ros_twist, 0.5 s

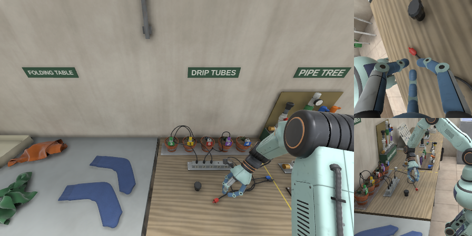R 378 -35 889, -29 53 -80, 38 -70 -60, 21, tips 0 -19 146, 16 9 147, -16 9 147. Base. Camera 60 210 1550, 82 0 -58, 0 -100 0

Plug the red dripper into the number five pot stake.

twist: {linear: {x: -0.005, y: 0.006, z: -0.006}, angular: {x: 0.01, y: 0.03, z: -0.02}}
gripper: {position: 0.020}
thumb: {thumb_x: 0.000, thumb_y: 0.000, thumb_z: 0.000}
index: {index_x: 0.000, index_y: 0.000, index_z: 0.000}
middle: {middle_x: 0.000, middle_y: 0.000, middle_z: 0.000}
cmd_vel: {linear: {x: 0.000, y: 0.000}, angular: {z: 0.000}}
